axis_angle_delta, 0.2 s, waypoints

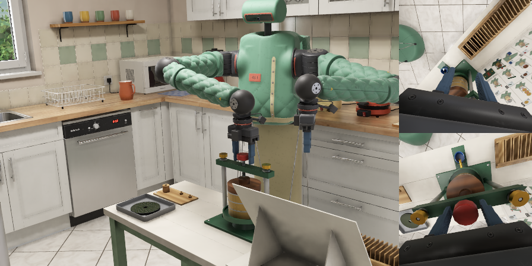R 887 127 267, 0 0 -100, 41 91 0, 62. L 858 349 319, 0 0 -100, 99 11 0, 46. Base. Camera 2415 627 762, -89 -39 -24, -39 92 -5

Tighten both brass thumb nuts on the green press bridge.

right position: -0.1 0.1 1.4; rotation: -0.02 0.01 1.00 4.0
left position: 0.7 -1.2 0.0; rotation: -0.05 0.02 1.00 1.5
base: 0.0 0.0 0.0
